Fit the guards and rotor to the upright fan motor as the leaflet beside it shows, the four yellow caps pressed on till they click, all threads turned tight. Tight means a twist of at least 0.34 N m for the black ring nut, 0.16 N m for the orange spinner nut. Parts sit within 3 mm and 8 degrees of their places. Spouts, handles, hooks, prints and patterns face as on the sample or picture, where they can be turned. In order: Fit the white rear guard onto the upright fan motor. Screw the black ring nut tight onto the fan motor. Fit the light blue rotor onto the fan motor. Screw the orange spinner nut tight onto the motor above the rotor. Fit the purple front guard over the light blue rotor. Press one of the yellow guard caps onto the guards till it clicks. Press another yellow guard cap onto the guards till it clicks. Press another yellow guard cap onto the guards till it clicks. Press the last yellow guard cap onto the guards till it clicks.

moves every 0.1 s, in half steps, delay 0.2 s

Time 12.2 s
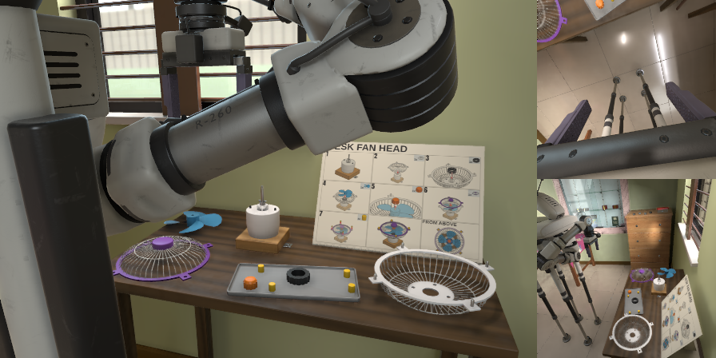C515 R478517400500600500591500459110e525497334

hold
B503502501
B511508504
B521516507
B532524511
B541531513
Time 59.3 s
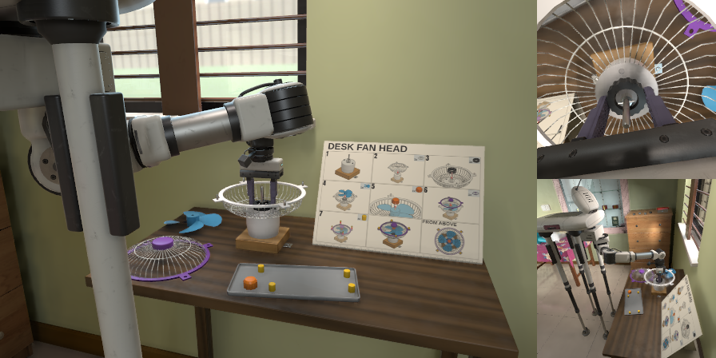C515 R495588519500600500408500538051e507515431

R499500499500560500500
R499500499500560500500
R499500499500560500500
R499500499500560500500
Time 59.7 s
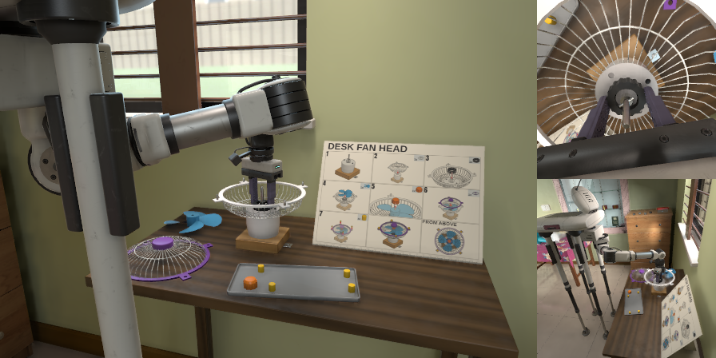C515 R495589519500600500432500573051e506513431

R499500499500560500500
R499500499500564500500
R501500501500482500500
hold
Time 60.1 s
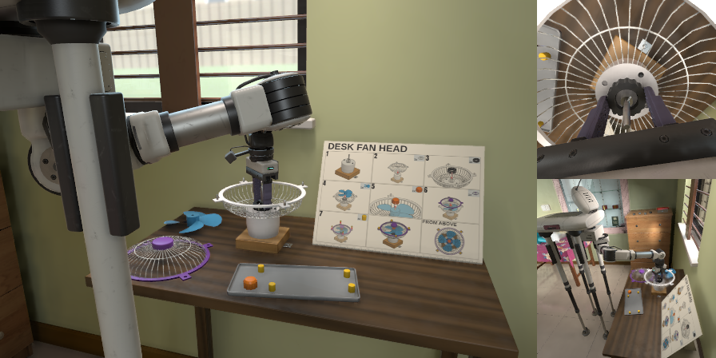C515 R495589519500600500465500594051e506511432

hold
hold
hold
R501500501500508500500
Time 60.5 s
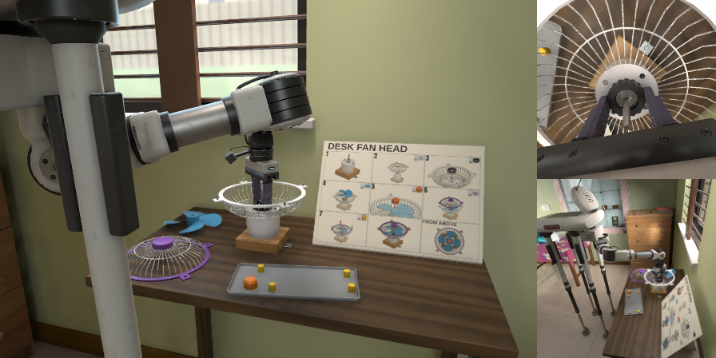C515 R495589519500600500451500587050e506512431

R501500501500516500500
R501500501500516500500
hold
hold
R503500500500506500513
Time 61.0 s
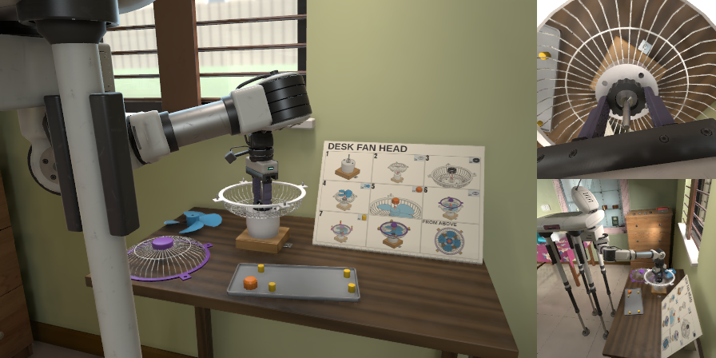C515 R495589519500600500456500590050e506512432

hold
hold
hold
R500496500
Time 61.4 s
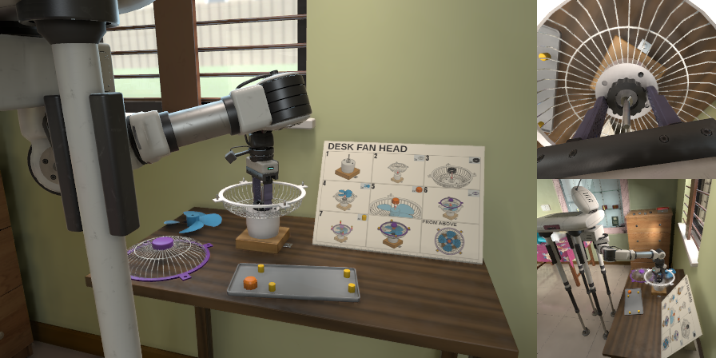C515 R495589519500600500457500591063e506512432

R499480501
R499458501500498500500
R496426504500484500500
R487402509500468500500
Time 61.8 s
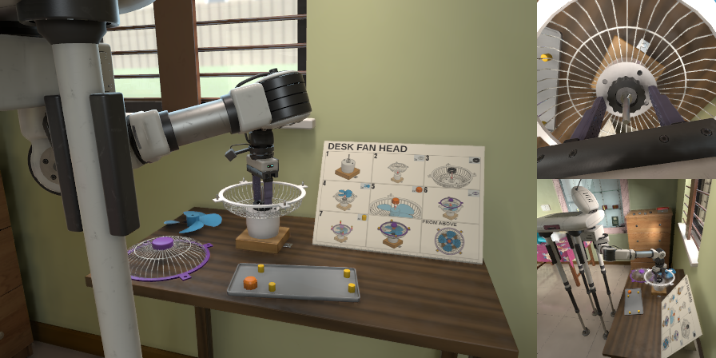C515 R495585519500600500458500591063e506510431

R456406529500450500500
R426428549500436500500
R402466565500430500500
R392498572500428500500
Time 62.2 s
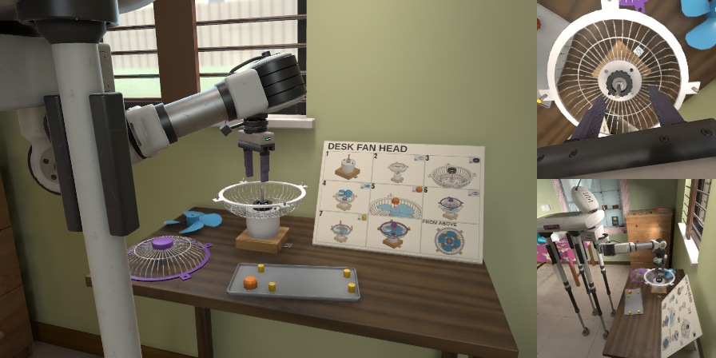C515 R487567524500600500431500573063e502503436

R389524572500430500500
R391538570500430500500
R395548569500430500500
R397552568501428501500
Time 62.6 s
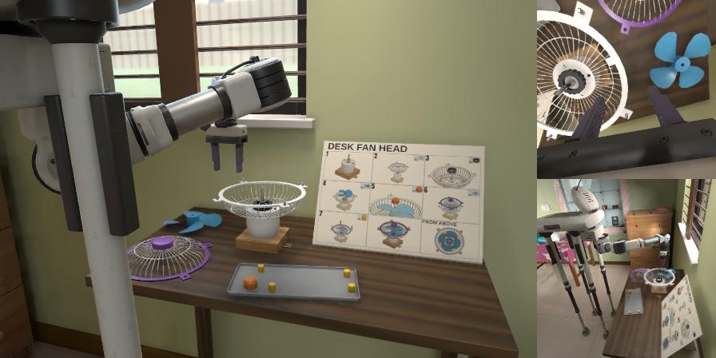C515 R465569539500600500405500530063e496507455

R401562566503428500500
R408572560503430500500
R429586546500436500500
R453592532500446500500
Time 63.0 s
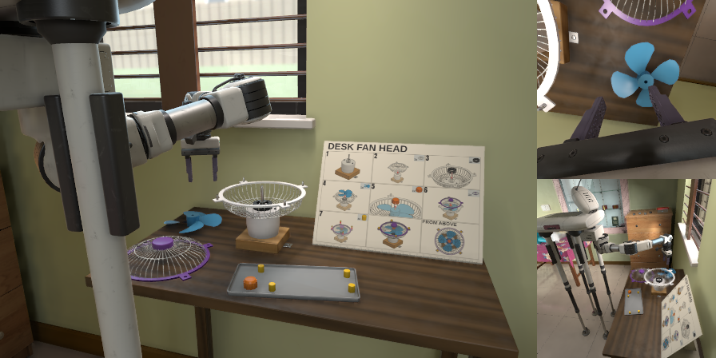C515 R445582552500600500402500480063e486516473

R477578516501466501500
R491554505503484500500
R500528500
hold
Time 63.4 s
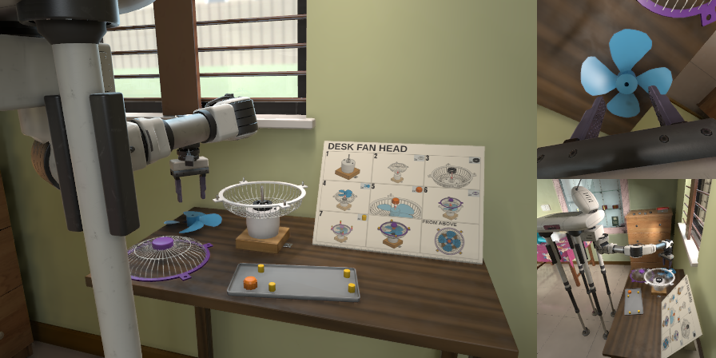C515 R438598557500600500411500455063e481525479

hold
hold
hold
R500516500500502500495
R501534501
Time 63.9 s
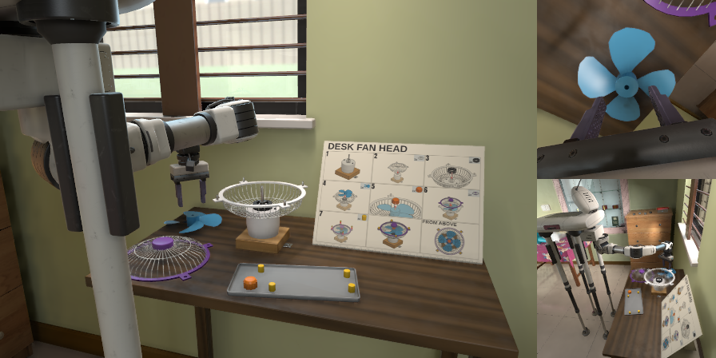C515 R438599557500600501411500454063e482526479

R501546501499502501500
R501546501
R500536500
R500524500
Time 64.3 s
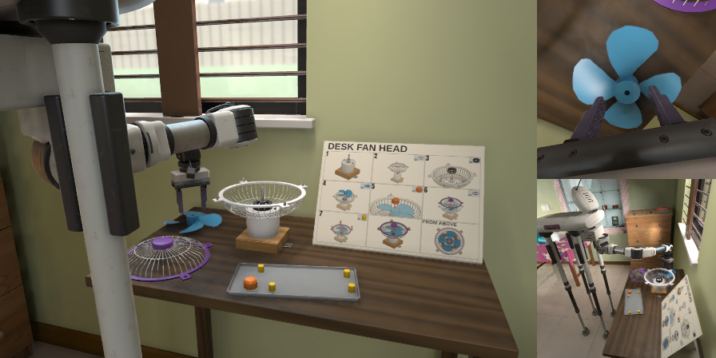C515 R439607557499600500410499456058e481530480

R501512499
hold
R500500500
hold
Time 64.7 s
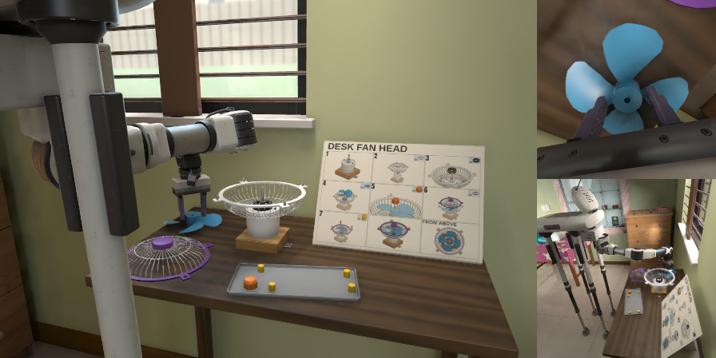C515 R439610557499600500410500456058e481532480

R500500500500500500460
R500500500500500500460
R500500500500500500460
hold
R500500500500500500460
R500500500500500500460
R500496500500500500490
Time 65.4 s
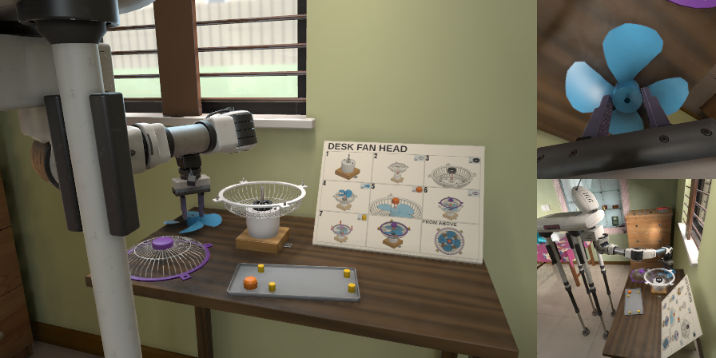C515 R439610557499600500410500456039e481532480

R500480500500500500490
R500458500500498500490
R501422499500492500500
R501394499500482500500
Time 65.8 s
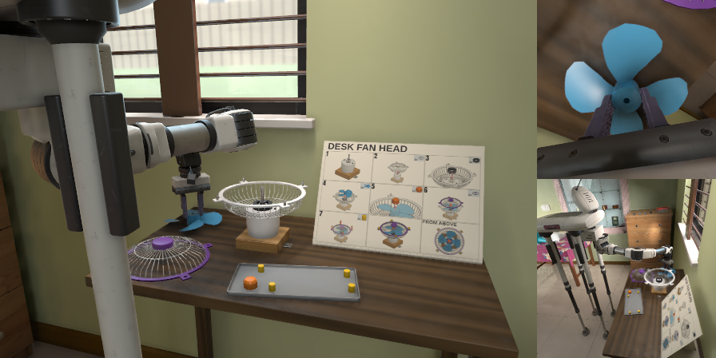C515 R439606557499600500411500455039e481529479

R510370496500470500500
R519366488499462499500
R539370475499458499500
R558384460500458500500
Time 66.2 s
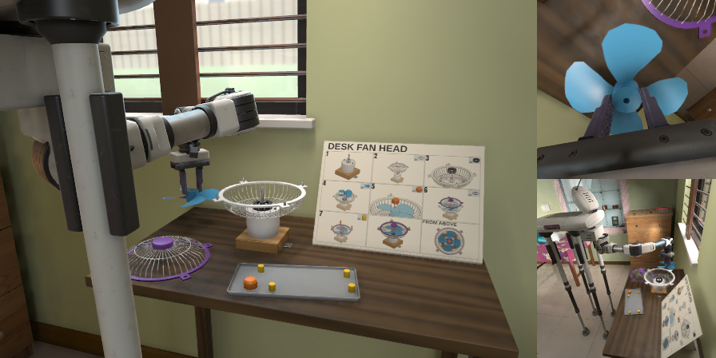C515 R441582556500600500421500439039e483517476

R583408446499458501500e550468430
R599434434499458501500
R612464427497458500500
R617482423499460499500
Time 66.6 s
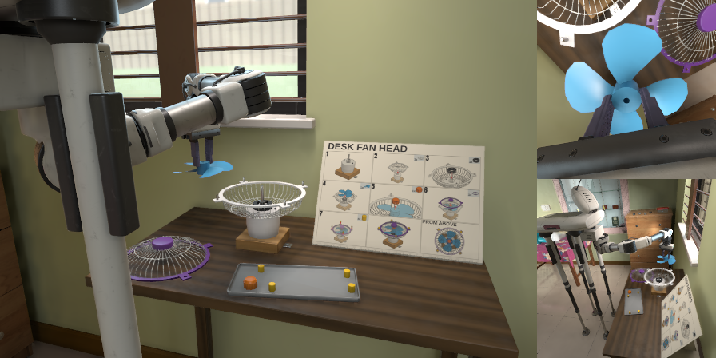C515 R456562545499600500442500418039e492509463

R618496422500458500500
R617502423500458500500
R611510426499462501500
R599518434497468500500
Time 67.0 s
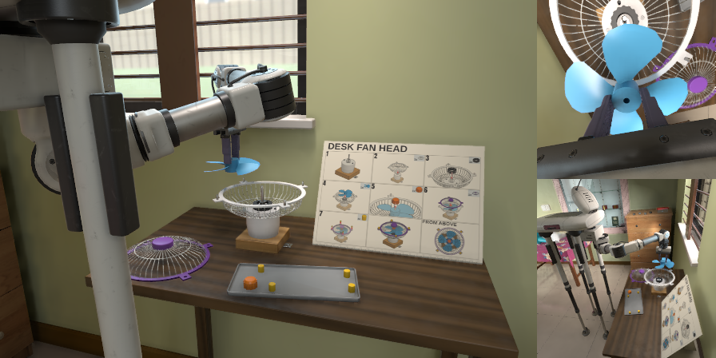C515 R480560529500600500469500405039e503510443

R569526453499480499500
R537530475500490500500
R513522491
R504510499
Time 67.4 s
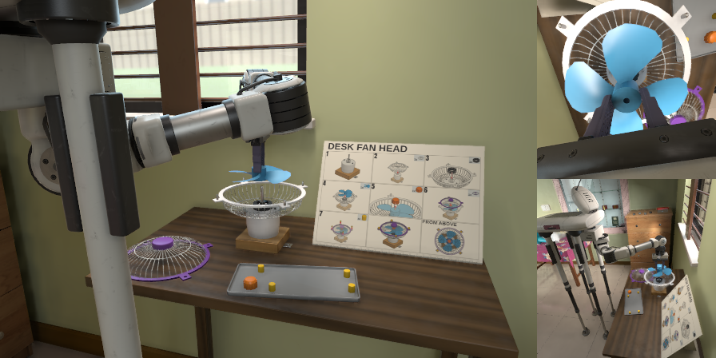C515 R495565519500600500484500401039e507514430

hold
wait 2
R500504500
R500508500
R500512500
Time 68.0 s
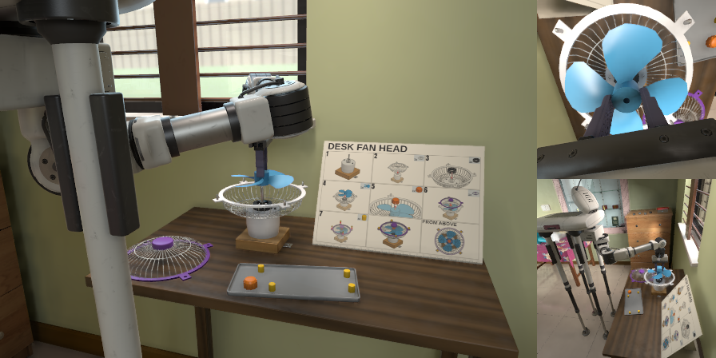C515 R495566519499600500484500401039e507515430

R500512500
R500512500501500499500
R500510500
R500510500
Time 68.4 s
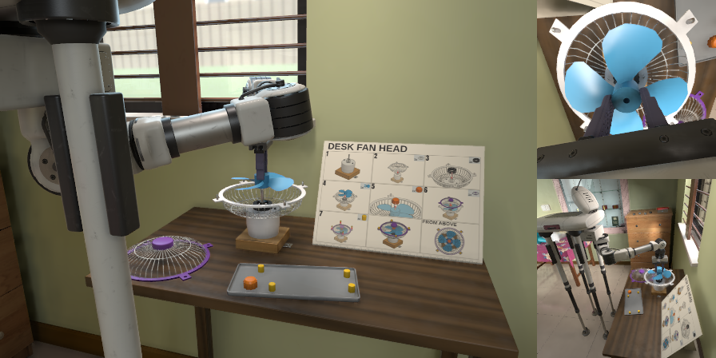C515 R495569519499600500484500401039e507516430

R500510500
R500512500
R500512500
R500512500
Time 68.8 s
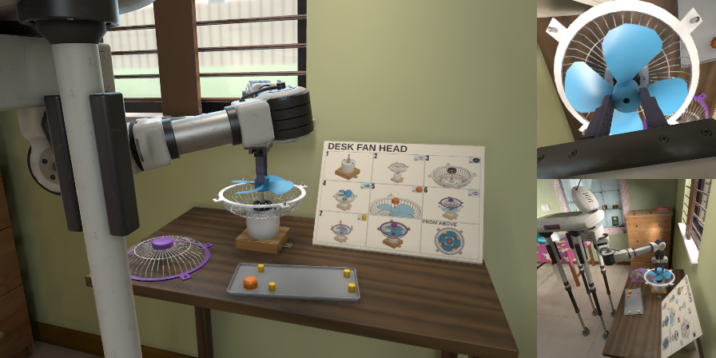C515 R495571519500600500484500401039e508517430

R500510500
R500510500
R500510500
R500512500
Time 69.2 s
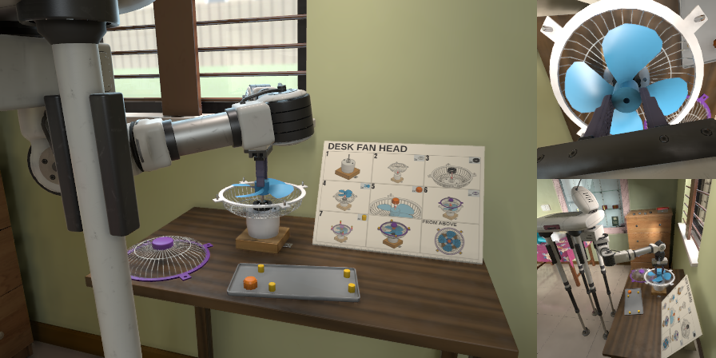C515 R495573519500600500484500401039e508519430

R500512500
R500512500
R500510500
R500510500
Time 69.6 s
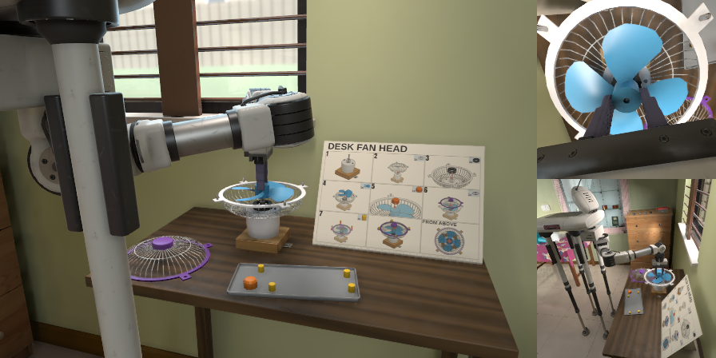C515 R495576519500600500484500401039e508520430

R500512500
R500512500
R500510500
R500506500
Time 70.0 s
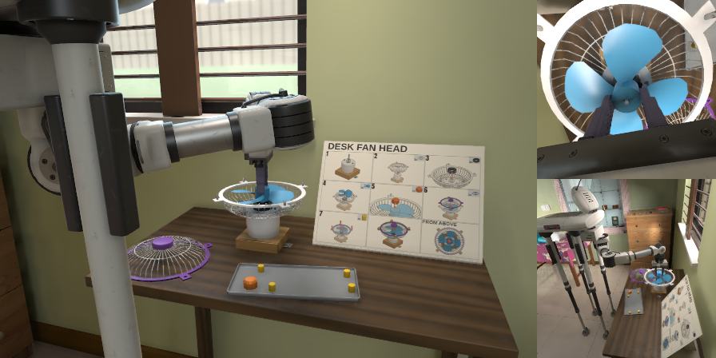C515 R495578519500600500484500401039e508521430

hold
hold
R500500500
hold
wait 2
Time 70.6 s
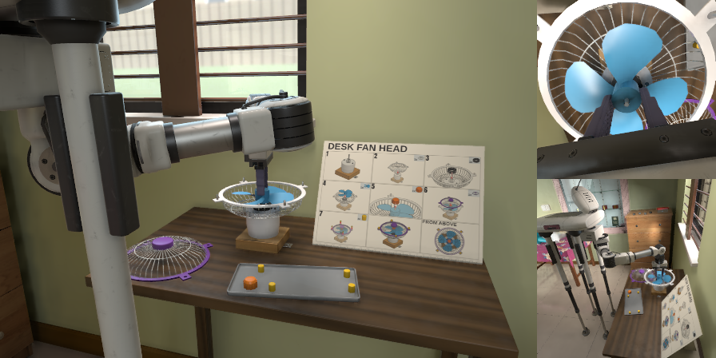C515 R495579519500600500484500401039e508521430

R500500500500500500513
hold
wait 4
R500494500
R500476500500498500500
